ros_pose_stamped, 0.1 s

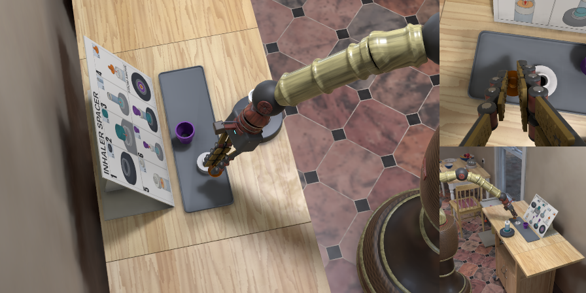R 764 109 987, 46 23 -86, 46 -89 1, 12. Camera 632 876 2612, 7 -45 -89, -99 -10 -3
pose: {position: {x: 0.7639, y: 0.1095, z: 0.9873}, orientation: {x: -0.936, y: -0.230, z: -0.258, w: 0.061}}
gripper: {position: 0.0120}

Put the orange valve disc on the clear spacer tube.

pose: {position: {x: 0.7453, y: 0.0735, z: 1.0231}, orientation: {x: -0.937, y: -0.230, z: -0.256, w: 0.061}}
gripper: {position: 0.0086}
